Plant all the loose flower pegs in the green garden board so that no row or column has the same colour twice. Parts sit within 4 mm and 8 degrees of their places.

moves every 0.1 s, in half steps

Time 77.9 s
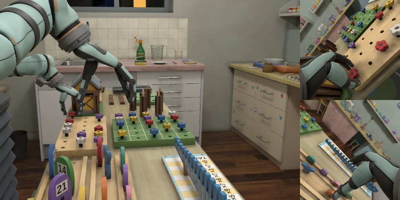C513 R476534402500600500599500515081t513490603i518589604m503590605e437513329 L425576535500600500401500485036t512485605i520437606m506436605e329532536

hold
L497498500t501496500i500503500m500503500
L497500500t501490500i500509500m500509500
Lt500488500i500513500m500512500
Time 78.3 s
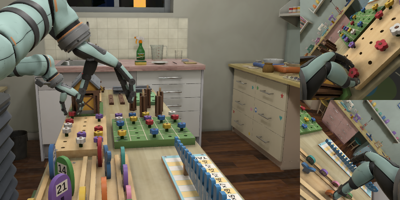C513 R476534402500600500599500515081t513490603i518589604m503590605e437513329 L425577535500600500401500485025t513479605i520442606m506441606e329532536

Lt500496499i500502499m500502499
Lt500493498i499502499m500502499
L498496499t501488496i499503498m499503498
L498488499t501489497i499505499
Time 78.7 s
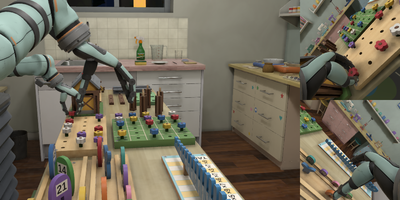C513 R476534402500600500599500515081t513490603i518589604m503590605e437513329 L425576535500600500401500485021t513476604i520443605m505443605e329532536

L500476500i499506498m500505498
L500458500
L506442499
L533440498500498500500i499506499
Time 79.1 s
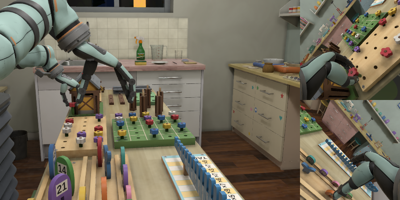C513 R476534402500600500599500515081t513490603i518589604m503590605e437513329 L427567535500600500401500485020t513476604i520443605m506443605e330529540

L563450497500496500500
L587472497500494500500
L599488498500494500500
L602494498501494498500e609528501
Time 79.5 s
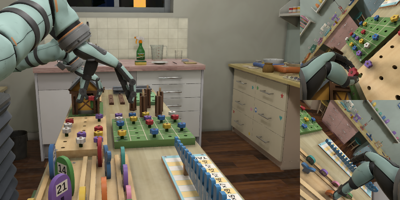C513 R476534402500600500599500515081t513490603i518589604m503590605e437513329 L444562535499600500402499481020t513476604i520443605m506443605e350532546

L602496498500494497500e607524489
L602496498500494497500e607516487
L602496498501494498500e605508483
L603498496501494498500e604502477
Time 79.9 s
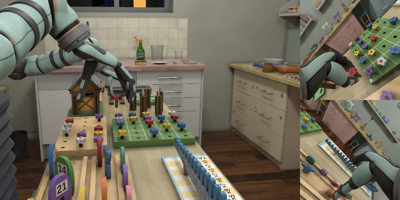C513 R476534402500600500599500515081t513490603i518589604m503590605e437513329 L470562535499600500403499476020t513476604i520443605m506443605e374536544

L603498496501494498500e602496473
L602498498501494498500
L602498498500494497500
L600500497500494497500
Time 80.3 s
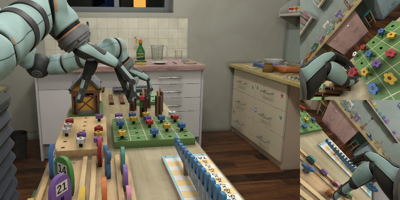C513 R476534402500600500599500515081t513490603i518589604m503590605e437513329 L491562535499600500404499472020t513476604i520443605m506443605e396533538

L593506496501494498500
L567524498
L540538499501498498500
L517534500
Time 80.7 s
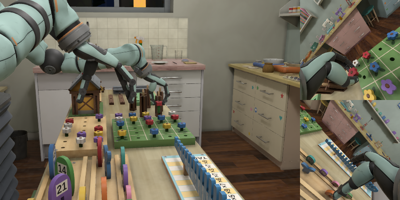C513 R476534402500600500599500515081t513490603i518589604m503590605e437513329 L507568534499600500405499469020t513476604i520443605m506443605e410528531

L503524500
L497512500
hold
hold
hold
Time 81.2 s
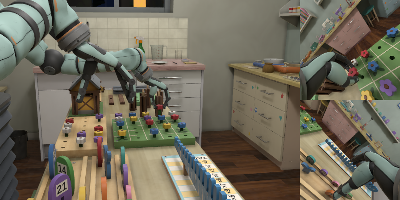C513 R476534402500600500599500515081t513490603i518589604m503590605e437513329 L507571535500600500405500469020t513476604i520443605m506443605e411529530

L497502498
L496508499500502500500
L496516499500504500500
L496520499500504500500
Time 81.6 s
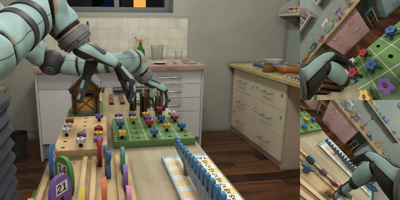C513 R476534402500600500599500515081t513490603i518589604m503590605e437513329 L507572535500600500405500470020t513476604i520443605m506443605e410529530

L498520499
L497516500
L497508500
hold
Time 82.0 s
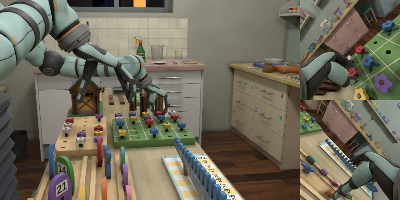C513 R476534402500600500599500515081t513490603i518589604m503590605e437513329 L507577535500600500404500471020t513476604i520443605m506443605e410530529

hold
L498498499t501493498i499504499m500503499
Lt500498500i500501500m500501500
L498500499t500501500i500499500m500499500
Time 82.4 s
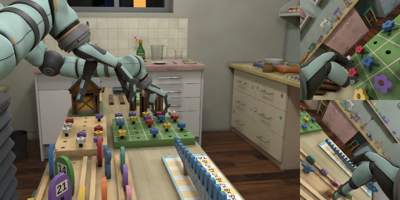C513 R476534402500600500599500515081t513490603i518589604m503590605e437513329 L507577535500600500404500471022t513477604i520443605m506443605e410530529

Lt500501500i500499500
L497496500t500502500i500498500m500498500
L497492500t500502500i500497500m500497500
L498484499t500506500i500495500m500495500
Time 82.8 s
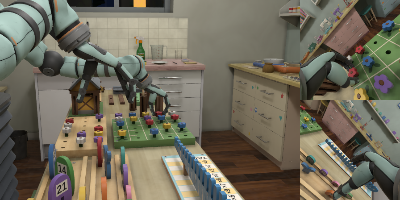C513 R476534402500600500599500515081t513490603i518589604m503590605e437513329 L507577535500600500404500471026t512479604i520440605m506440605e410530529

L496476499500502500500
L482464497500506500500
L463460494500510500500
L434472490500518500500
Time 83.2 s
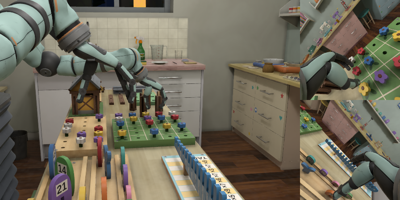C513 R476534402500600500599500515081t513490603i518589604m503590605e437513329 L503571534500600500403500475034t512484604i520437605m506437605e406531532

L407488486500524500500
L395496486500526500500
L391498485499528502500
L391498485499528502500
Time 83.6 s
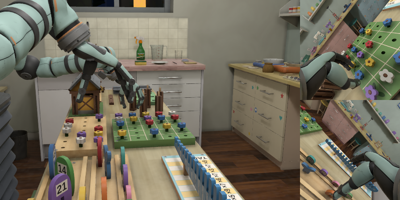C513 R476534402500600500599500515081t513490603i518589604m503590605e437513329 L478569530500600501400500497035t512484604i520437605m506437605e386535541

L394498484497528500500
L394500484497528500500
L398502485499528502500
L423516488499522502500
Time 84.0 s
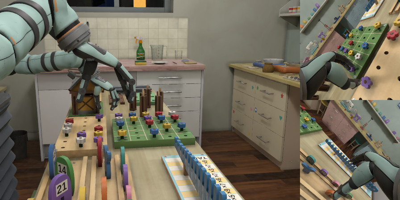C513 R476534402500600500599500515081t513490603i518589604m503590605e437513329 L459570528501600501401501515035t512484604i520437605m506437605e364532548

L450530492499514502500
L475530494
L491522499
L498512499
